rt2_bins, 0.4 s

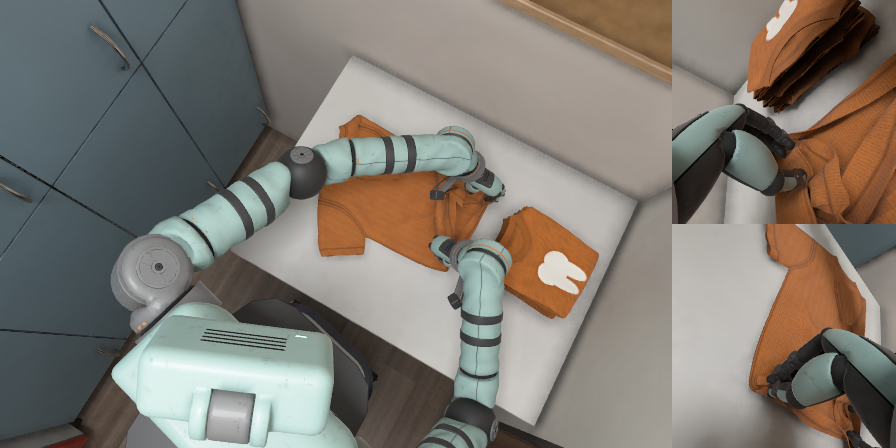R 472 -76 22, 10 -26 -96, 10 96 -25, 0, tips 11 33 104, 18 40 105, 3 39 105. L 631 -37 18, 7 2 -100, -42 91 -1, 24, tips 12 -21 104, 18 -58 106, 3 -58 106. Base. Camera 174 -37 1146, 17 16 -97, 68 -74 0

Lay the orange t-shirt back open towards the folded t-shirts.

0 128 128 128 128 128 128 255 128 128 128 128 128 128 128 128 128 128 128 126 128 128 128 180 128 128 128 128 128 128 128 128 128 128 128 128
